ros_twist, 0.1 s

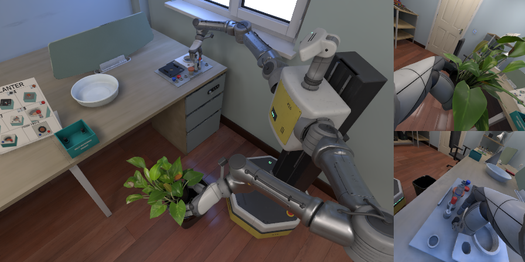R 409 -764 798, -13 17 -98, 78 62 0, 13, tips 15 30 134, 17 72 136, 7 47 80, -11 44 71. L 619 333 982, 78 -45 -43, -50 -87 0, 71, tips 12 -8 134, 25 -99 137, 7 -92 135, -11 -47 60. Base. Camera 598 665 1681, -9 -65 -75, -99 12 1

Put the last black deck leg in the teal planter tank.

right_twist: {linear: {x: 0.003, y: 0.000, z: -0.016}, angular: {x: 0.00, y: 0.00, z: 0.00}}
right_gripper: {position: 0.013}
right_thumb: {thumb_x: 0.000, thumb_y: 0.000, thumb_z: 0.000}
right_index: {index_x: 0.000, index_y: 0.000, index_z: 0.000}
right_middle: {middle_x: 0.000, middle_y: 0.000, middle_z: 0.000}
right_ring: {ring_x: 0.000, ring_y: 0.000, ring_z: 0.000}
left_twist: {linear: {x: 0.000, y: 0.000, z: 0.000}, angular: {x: 0.00, y: 0.00, z: 0.00}}
left_gripper: {position: 0.056}
left_thumb: {thumb_x: 0.000, thumb_y: 0.000, thumb_z: 0.000}
left_index: {index_x: 0.000, index_y: 0.000, index_z: 0.000}
left_middle: {middle_x: 0.000, middle_y: 0.000, middle_z: 0.000}
left_ring: {ring_x: 0.000, ring_y: 0.000, ring_z: 0.000}
cmd_vel: {linear: {x: 0.000, y: 0.000}, angular: {z: 0.00}}
